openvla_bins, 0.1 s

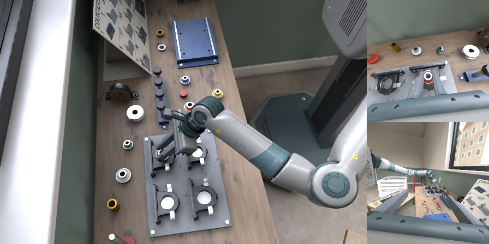R 131 -529 1092, -9 90 -43, -98 -2 18, 128. L -73 98 957, -53 48 70, -12 -86 50, 25. Camera 937, -4 -50 -86

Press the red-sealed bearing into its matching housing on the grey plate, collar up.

128 128 128 128 128 128 255 128 130 131 128 128 128 0
